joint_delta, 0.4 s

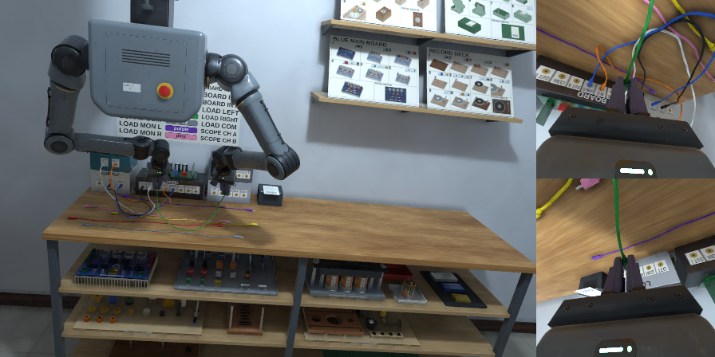R joints -19 38 -26 118 -3 -68 62, 353 -266 911, 41 -13 -91, 28 96 -1, 10. L joints 19 23 -72 103 -6 -88 96, 361 38 911, 40 13 -91, -30 95 0, 10. Torso joints 606. Base. Camera -1291 -240 1549, 94 -12 -32, -9 -99 11

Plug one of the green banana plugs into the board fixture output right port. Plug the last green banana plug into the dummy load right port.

R565449575377323599462490 L557387502318444616421490 B500500500
